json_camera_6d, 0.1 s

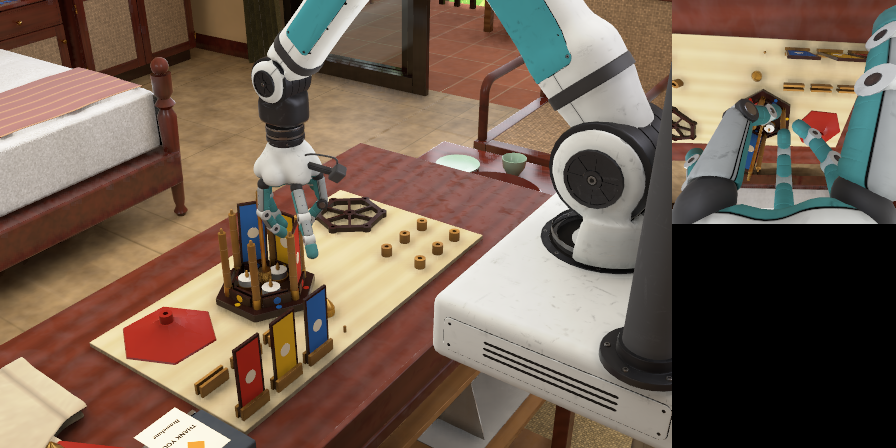R -72 1 1333, 3 87 49, -100 3 1, 22, tips 0 -19 147, 112 -37 129, 11 15 147, -11 15 147, -113 -37 129. Base. Camera 875, -4 -87 -49
{"arm": {"position": [-0.072, 0.001, 1.333], "rotation": [0.004, 0.488, -0.873, -0.999, 0.032, 0.013], "gripper": 0.022, "thumb": [0.000, -0.019, 0.147], "index": [0.112, -0.037, 0.129], "middle": [0.011, 0.015, 0.147], "ring": [-0.011, 0.015, 0.147], "little": [-0.113, -0.037, 0.129]}, "base": [0.000, 0.000, 0.000]}

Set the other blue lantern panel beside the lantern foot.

{"arm": {"position": [-0.064, 0.015, 1.323], "rotation": [-0.161, 0.488, -0.858, -0.986, -0.049, 0.157], "gripper": 0.022, "thumb": [0.000, -0.019, 0.147], "index": [0.113, -0.037, 0.129], "middle": [0.012, 0.015, 0.147], "ring": [-0.011, 0.015, 0.147], "little": [-0.112, -0.037, 0.129]}, "base": [0.000, 0.000, 0.000]}
